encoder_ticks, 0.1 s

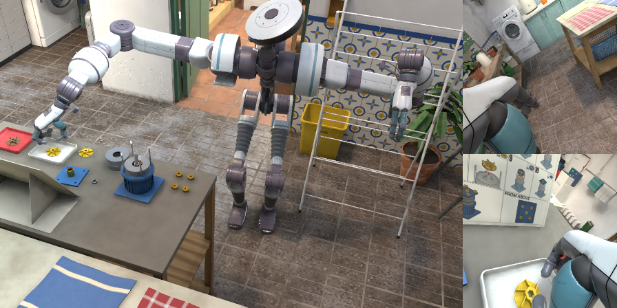R joints 95 101 -66 96 63 -62 61, 572 -838 57, 0 0 -100, 57 -82 0, 18, tips 24 31 133, 25 85 135, 9 54 92. L joints -8 68 88 132 92 -98 21, 416 527 258, 0 0 -100, -100 0 0, 119, tips 21 14 152, 30 -130 154, 6 -130 154. Torso joints 296. Base. Camera 1956 128 1253, -77 -11 -63, -17 98 4
3124,3196,1301,3139,2764,1340,2745,18,24,31,133,25,85,135,9,54,92,1955,2827,3052,3551,3096,938,2284,119,21,14,152,30,-130,154,6,-130,154,296,0,0,2048

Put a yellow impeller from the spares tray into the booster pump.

3122,3194,1298,3136,2762,1344,2748,18,24,31,133,25,85,135,9,54,92,1955,2827,3052,3551,3096,938,2284,119,21,14,152,30,-130,154,6,-130,154,296,0,0,2048
